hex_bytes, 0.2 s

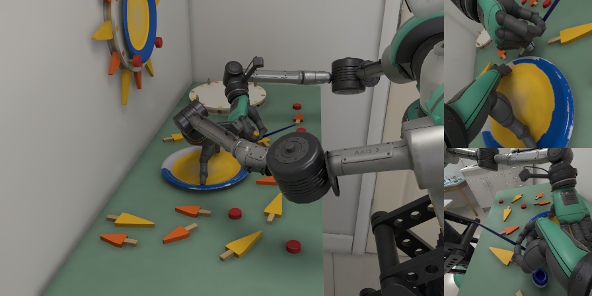R 93 540 1081, 60 70 -38, -51 -3 -86, 0, tips 17 38 106, 19 54 108, 7 45 62, -10 43 56, -22 42 51. L -47 601 1038, 0 100 1, -17 1 -98, 96, tips 15 36 106, 21 -130 107, 4 -130 108, -13 -131 105, -31 -125 83. Base. Camera 603, -1 46 89, 100 3 0

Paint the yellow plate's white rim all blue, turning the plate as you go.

8BF8F68CD6CA7E792AFFF800800800800800800800800800800800800800800800800800800800800800000800800800800800800800800800800800800800800800800800800
